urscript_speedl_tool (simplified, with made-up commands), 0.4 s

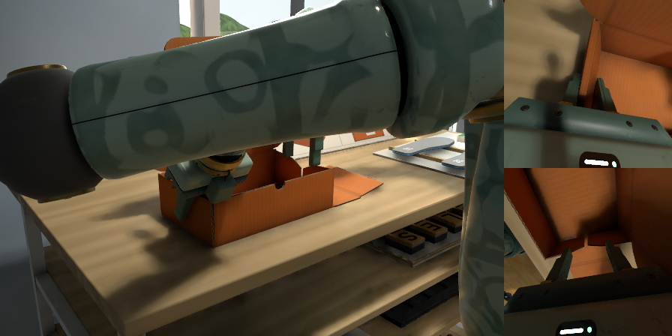R 90 243 836, 0 100 0, -61 0 79, 60. L -92 286 686, -35 81 47, 79 -2 62, 27. Base. Camera 322, 0 31 95, 100 0 0

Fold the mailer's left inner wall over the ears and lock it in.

right: speedl(in_tool([0.000, 0.000, 0.000, 0.00, 0.00, 0.00]), a=5)
right: rq_move(117)
left: speedl(in_tool([0.004, -0.027, -0.001, 0.02, 0.01, 0.00]), a=5)
left: rq_move(254)
set_base([0.000, 0.000, 0.000])
